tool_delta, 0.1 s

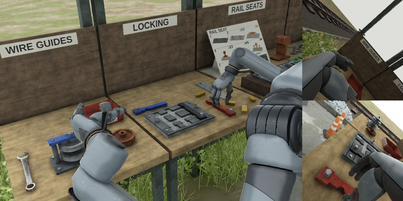R 296 620 1199, -1 100 0, -88 0 -48, 42, tips 17 17 124, 26 76 125, 6 76 125, -13 40 67. L -153 356 669, 29 11 95, 96 -10 -28, 96, tips 17 13 122, 29 -106 123, 6 -107 125, -18 -107 121. Base. Camera 663, -2 44 90, 100 6 0

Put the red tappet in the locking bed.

R498500500500500500499t500501500i500499500m500499500r500500500 L500500500 B500500500
